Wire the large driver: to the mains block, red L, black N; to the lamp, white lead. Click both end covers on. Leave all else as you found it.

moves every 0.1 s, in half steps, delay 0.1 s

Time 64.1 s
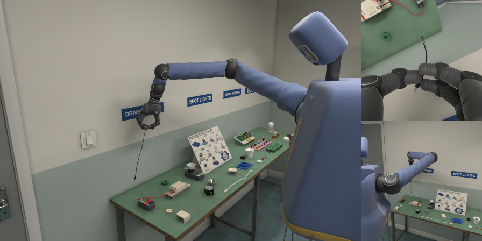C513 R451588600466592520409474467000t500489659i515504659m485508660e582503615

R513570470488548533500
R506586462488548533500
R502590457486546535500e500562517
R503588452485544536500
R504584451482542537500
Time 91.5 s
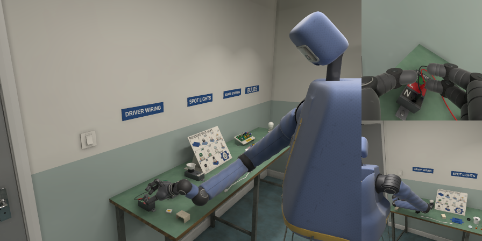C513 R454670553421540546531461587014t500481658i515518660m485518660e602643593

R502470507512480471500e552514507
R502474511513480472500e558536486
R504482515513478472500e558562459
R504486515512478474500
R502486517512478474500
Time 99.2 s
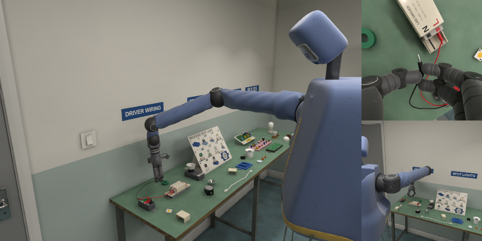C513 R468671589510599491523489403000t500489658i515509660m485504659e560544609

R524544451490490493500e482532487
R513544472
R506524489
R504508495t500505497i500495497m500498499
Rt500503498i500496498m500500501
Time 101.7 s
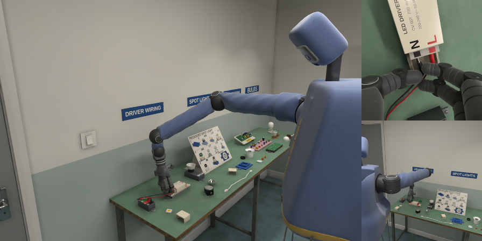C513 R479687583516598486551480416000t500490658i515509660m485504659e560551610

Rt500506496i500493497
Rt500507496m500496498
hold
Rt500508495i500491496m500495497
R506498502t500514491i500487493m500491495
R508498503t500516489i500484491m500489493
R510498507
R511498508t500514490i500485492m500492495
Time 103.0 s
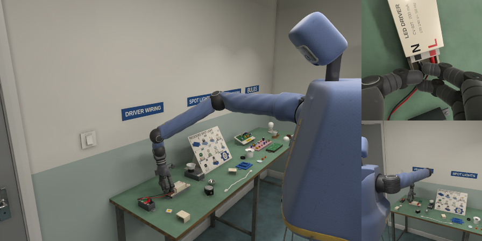C513 R480686584516598486551480416000t500491658i515509660m485501658e561551610

hold
Rt500502498i500495498
R506500502t500499499i500499499m500504501
R504500501t500494499i500505499m500511501
R501500498t500490500i500509499m500515501
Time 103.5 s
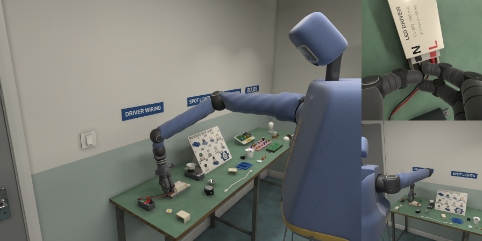C513 R480686585516598486551480416000t500489659i515509660m485504659e562550611

R501498496i500509500m500514501
R497498490i500509501m500512501
R494496485i500507502m500505501
R480496473500500503500t500498500i500507502m500501500
R468496469502498504500t500499500i500505502m500498500
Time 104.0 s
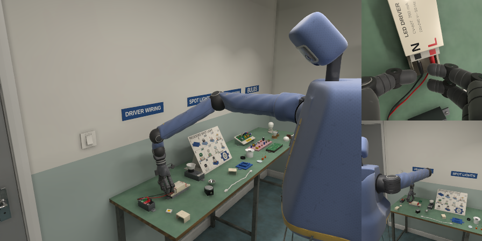C513 R479686583516598486551480416017t500480659i515519659m485520660e561551610

R466500485508494509500i500501501e479500482
R472504504512492514500t500501500i500498500m500499500e492494494
R491506516509494512500t500501500i500497500
R505504516504496508500
R510502513
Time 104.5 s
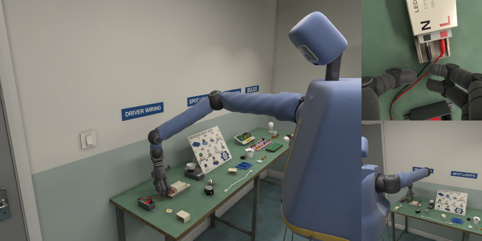C513 R472688583509599493556489418017t500480659i515520660m485519660e558550608

R508498509i500499500
R508500509i500498499
R512500511
R513500512i500496498
R515502514
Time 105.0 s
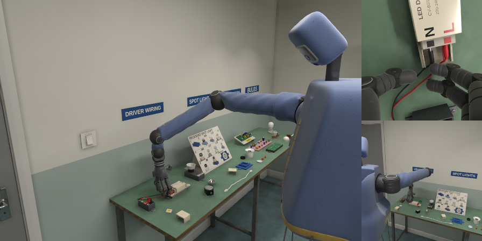C513 R473688584508599493556490418018t500480659i515522661m485519660e561550610

R515502514i500494498
hold
Ri500493498
Ri500492497
Ri500491497
R513500512
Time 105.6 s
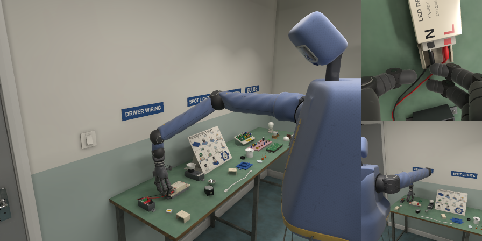C513 R473688585508599493556490418018t500480659i515522661m485519660e561550610

R513498512i500490497
hold
R508498509i500491496
R508496509
Ri500491496
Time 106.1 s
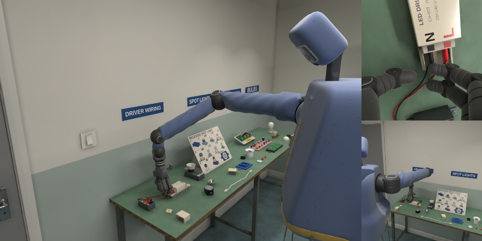C513 R474688585508599493556490418017t500480659i515520661m485519660e561550610

Ri500490496
hold
hold
R505480504
R506458499500502500500i500490495
R515430506501520506500
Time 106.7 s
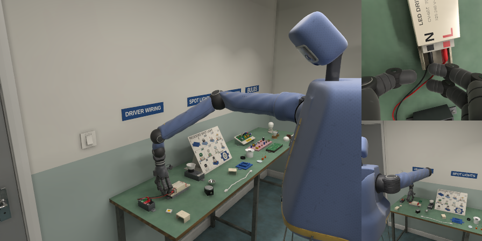C513 R474687585508599493556490418016t500480659i515519661m485519660e562549611

R526406515503542510500i500495496
R531400516502562514500i500505502e588468553
R530408513501576518500i500507504e596474552
R528412513501584518500i500507503
R531418516498586519500
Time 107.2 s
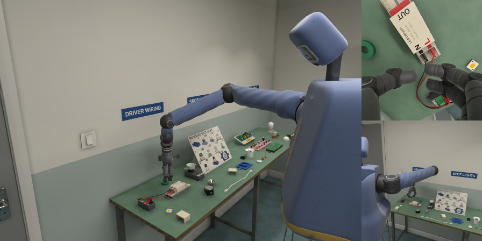C513 R480665589494600495516496401014t500480659i515515658m485519660e581540623

R544442525493584522500
R564472538488584523500e634520548
R577490548484584525500
R580496550482582527500
R578498549478578526500
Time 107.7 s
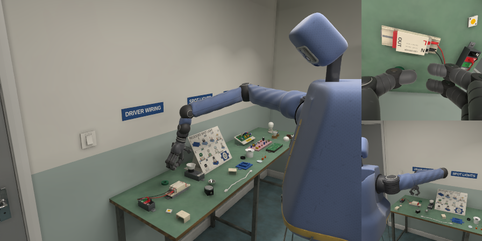C513 R493653598472596501443485419016t500480659i515519660m485519660e613542635

R578500549472578527500e655532517
R578498549470578530500e663528510
R581500548469576532500e662524497
R581500548464572531500
R578500549460570533500
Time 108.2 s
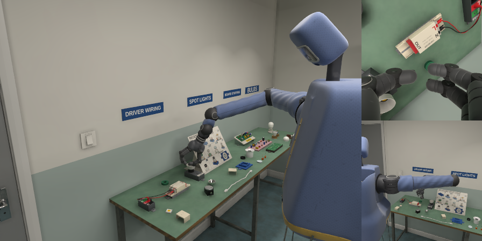C513 R513653613451587507413453483016t500480659i515519660m485519660e654550640

R580500550458570533500
R577498548456566535500
R566498542462556531500
R552500531470542523500
R530500517482524514500
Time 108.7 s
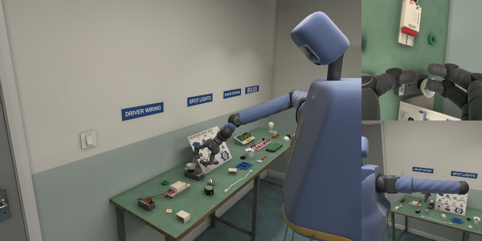C513 R532653626434574512441439552016t500480659i515519660m485519660e691553633

R509498504495508506500
hold
hold
hold
B500506495
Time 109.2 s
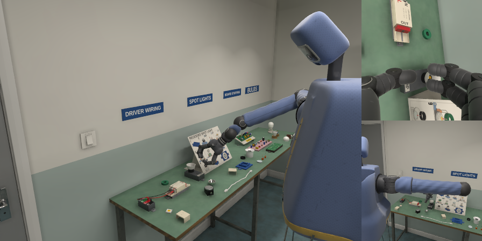C513 R536653629431571514451440563016t500480659i515519660m485519660e697552631

B501517485
B503529475
B504539465
B505548457
B506556450
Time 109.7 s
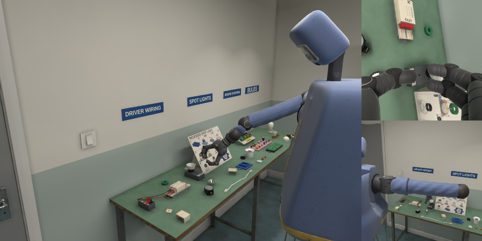C513 R544653626432571519456440566016t500480659i515519660m485519660e705552617

B507562445
B508565442
B508566441
B508565441
B507560446
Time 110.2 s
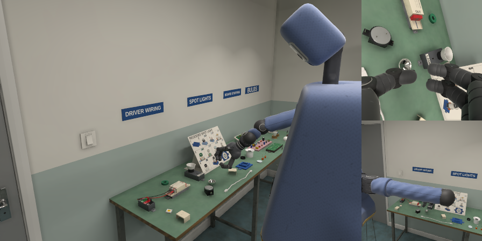C513 R566653614437571533470440574016t500480659i515519660m485519660e721552572

B506556450
B505547458
B504538466
B502527475
B501515486
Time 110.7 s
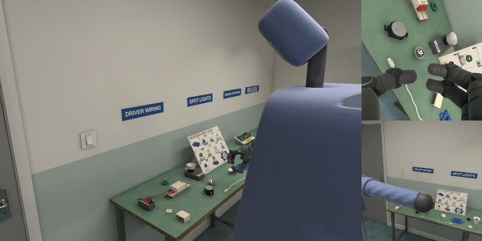C513 R581653601444571543483439578016t500480659i515519660m485519660e728552533

hold
hold
hold
hold
hold
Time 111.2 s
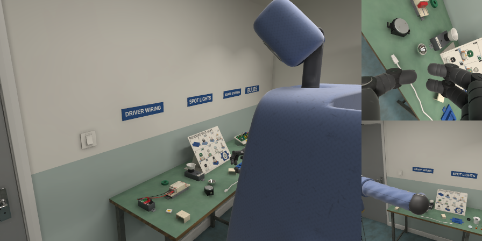C513 R584653599445571544485440578016t500480659i515519660m485519660e728552527

Rt500475511i500489503m500490503
hold
R501498498t500479509i500489503m500492504
Rt500491503i500489502m500500505
Rt500497502i500489502m500504506
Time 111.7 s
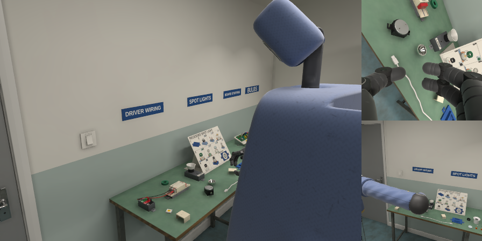C513 R584653599445571544485440578030t500457669i515509663m485510663e728552528

Ri500491502m500505506
Ri500497504m500505506
Ri500502505m500506506
Ri500504506m500506506
Rt500499500i500505506m500507505
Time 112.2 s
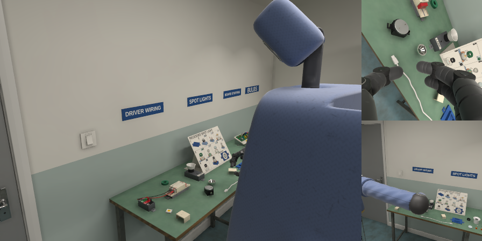C513 R584653599445571544485440578032t500454671i515501668m485518673e728552528

Rt500496502i500505506
Rt500494503i500505504
R498502496t500492504
R488524489t500492503
R478552483t500494502
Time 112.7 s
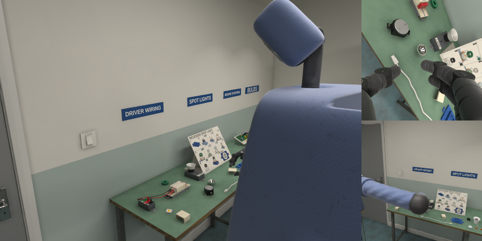C513 R584653599445571544485440578045t500448675i515508676m485524678e728552528

R479580484500498500500
R490598490
R496590495
R499570494
R501536496
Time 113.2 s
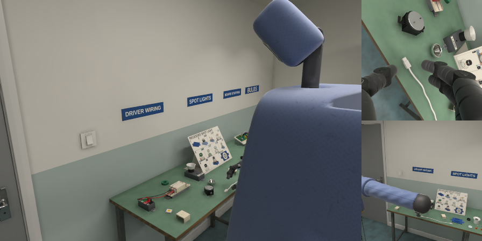C513 R580674597445571543484440578052t500442677i515508676m485524678e720558535

R501510496
hold
hold
R518506486509500512500
R536518475519502524500
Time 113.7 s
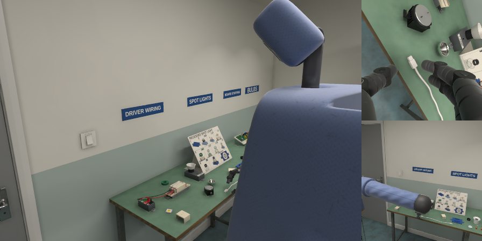C513 R580680596445571544484440578052t500442677i515508676m485524678e719559537

R547524470524504531500
R531524478525504534500
R520526487525504534500e470542523
R509532494528502533500
R496534505531502536500
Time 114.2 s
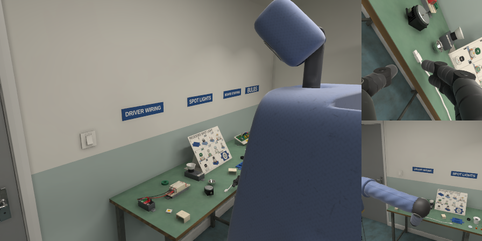C513 R588685592431546556503425566052t500442677i515508676m485524678e720564535

R484536511528502533500
R470520520518502523500
R461504528
R459498532
R462498527e471512518
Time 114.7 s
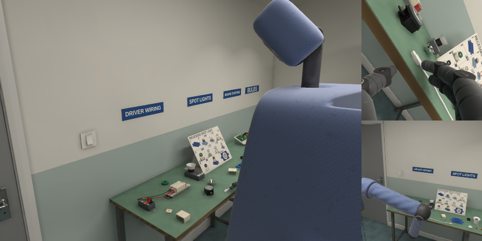C513 R583692597424520562522418552052t500442677i515508676m485524678e705582543

R478496516
Rt500501500
Rt500503500
hold
R500498497t500505499
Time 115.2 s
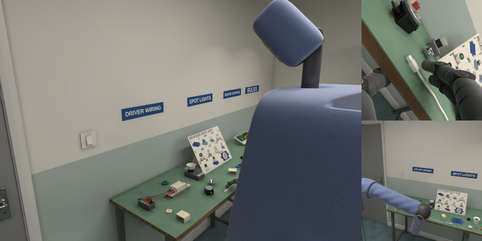C513 R578692601424519562522417552053t500441677i515508676m485524678e701584545

R502506497t500505500
R504512495500496500500t500505500
R505508486501482498500t500502501
R508502476501468498500t500498500
R514498465500454500500t500496500i500499500
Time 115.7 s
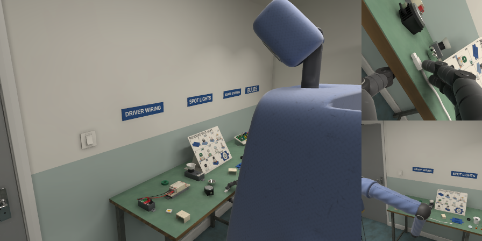C513 R578694599419519556517417553049t500446677i515509677m485525678e701584545

R514498458500444500500i500497500e510474500
R513498460498448499500i500496500
R508498463498458499500i500495500
R504498465498468499500i500494499
R501496468500478500500i500493497e508504493
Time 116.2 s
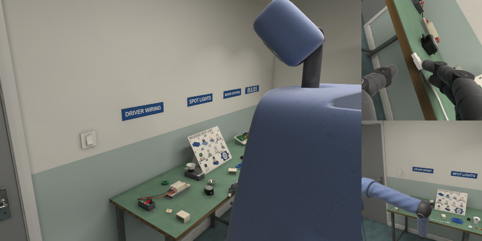C513 R581694589404519519494417556052t500442676i515509678m485526678e705578544

R499496482i500494496
Ri500500498
Ri500505500
Ri500505502
hold
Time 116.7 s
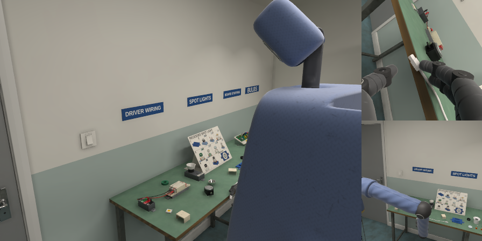C513 R581694586403519512491417555051t500442676i515506675m485525678e706578543

hold
hold
hold
hold
hold
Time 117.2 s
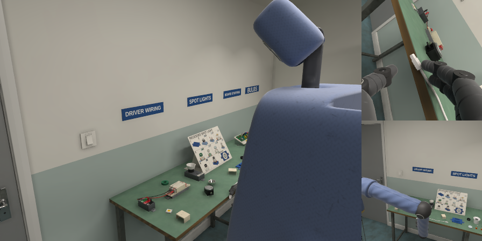C513 R581694586403519512491417555052t500442676i515508677m485525678e706578543

R497492500
R493490502
R494496501
R498502499
R499502494
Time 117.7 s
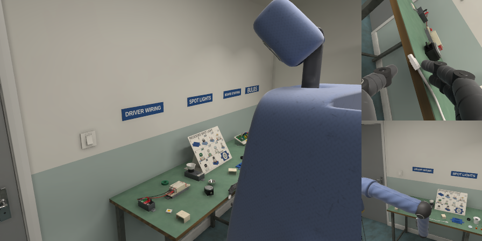C513 R580694587403519512491417556051t500442676i515508677m485525678e706578543

R498498489
R500496490
hold
hold
hold
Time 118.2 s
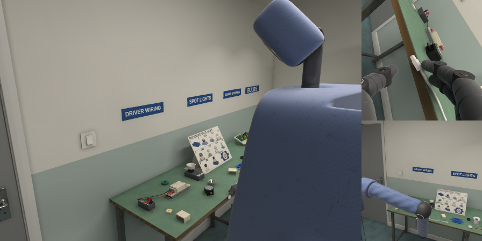C513 R580694586403519512491417556051t500442676i515508677m485525678e706578543

R498498496500508500500
R495496494500516500500
R493496492500520500500
R494496495500520500500
R498498496500514500500
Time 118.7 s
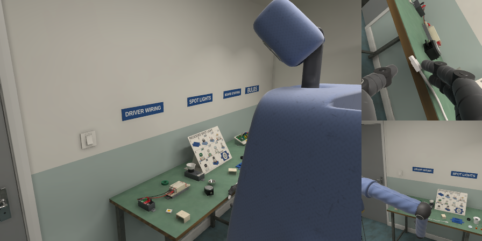C513 R579694585405519523497417556052t500442676i515508677m485525678e707579542

hold
R500496497
hold
hold
Rt500514500
Rt500525501
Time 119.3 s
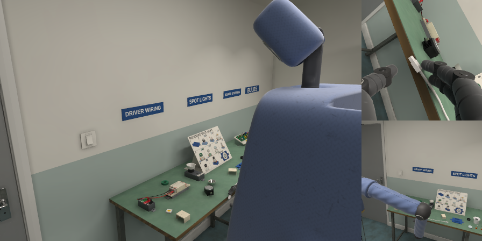C513 R579694585406519527499417556051t500442676i515508677m485525678e707579542

Rt500523502
Rt500521501
Rt500522499
Rt500523497
hold
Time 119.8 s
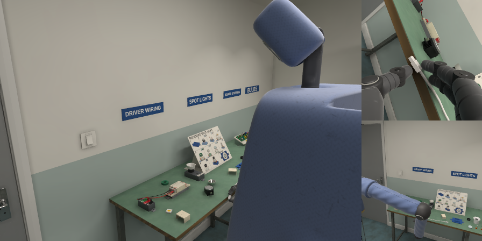C513 R579694585406519527499417556020t500474678i515508677m485525678e707579542

Rt500510498
Rt500512497
Rt500515496i500497499
Rt500517495i500494498
Rt500517493i500491496
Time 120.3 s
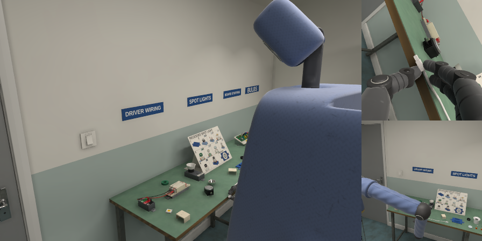C513 R579694585406520527499418557008t500488677i515511678m485526678e708579542

Rt500515492i500487494
R496488502t500514491i500483492
R497458500t500512490i500479490
R500422500500500500500t500510491i500477489
R507398510494494498500t500508492
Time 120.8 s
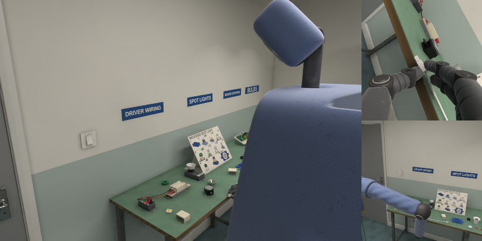C513 R580691585406520527499418557006t500491675i515512678m485527678e709577541

R516392522486490495500t500508494i500478489
R520392537478484493500t500510497i500479490
R521396548472480491500
R524396555468480489500
R525398556468480489500
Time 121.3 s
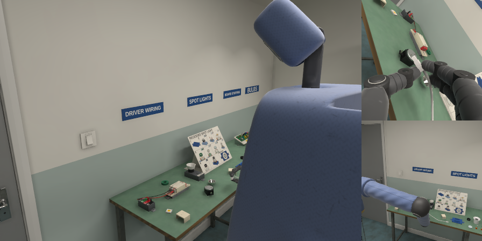C513 R583665592405527514489427568007t500487675i515508676m485525678e724559531

R525396556468478489500
R524396555470478490500
R524396555471480488500
R520396553471482488500
R517392550472486487500
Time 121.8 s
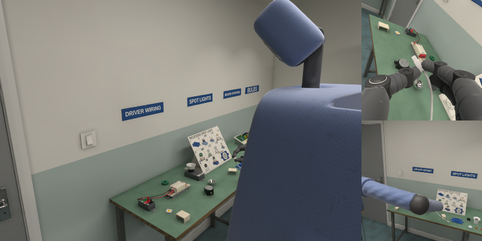C513 R590639607408537488470451581007t500488675i515508676m485525678e727553529

R514392545475488486500e458486543
R512388541476492485500
R510376543476494482500
R504368545477498480500
R493384542482500481500
